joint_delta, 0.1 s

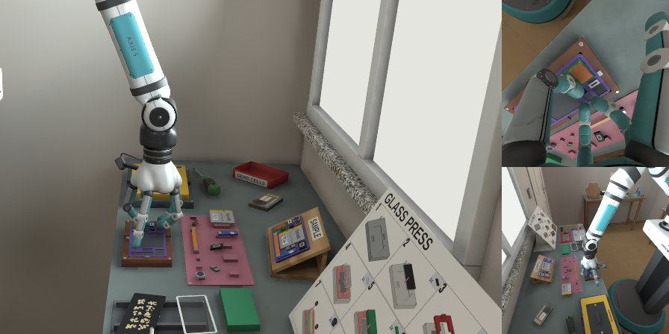R joints -9 47 111 0 23 3, 531 78 29, 0 0 -100, 99 11 0, 17, tips 0 -17 134, 105 -34 136, 10 12 133, -10 12 133, -104 -34 137. Torso joints 758. Camera 698 -1165 615, 2 94 -33, 100 1 9

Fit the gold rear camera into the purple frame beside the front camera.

R490502475499524646502t500499500i507498495m501501500r499501499l495498496
